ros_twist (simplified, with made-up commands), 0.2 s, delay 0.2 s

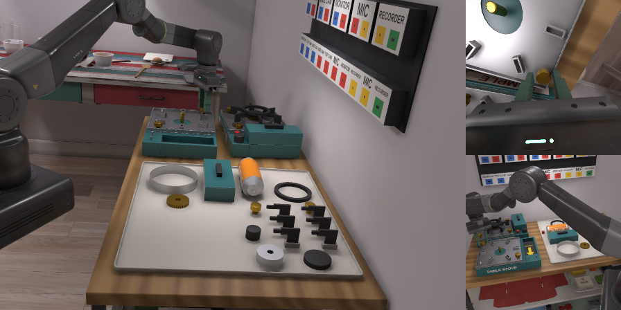R 789 -120 83, 0 0 -100, 59 81 0, 33. Base. Camera -517 -817 532, 85 37 -39, 43 -90 10

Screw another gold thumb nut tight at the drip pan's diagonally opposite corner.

twist: {linear: {x: -0.004, y: -0.001, z: -0.001}, angular: {x: 0.00, y: 0.00, z: 0.03}}
gripper: {position: 0.000}
cmd_vel: {linear: {x: 0.000, y: 0.000}, angular: {z: 0.00}}
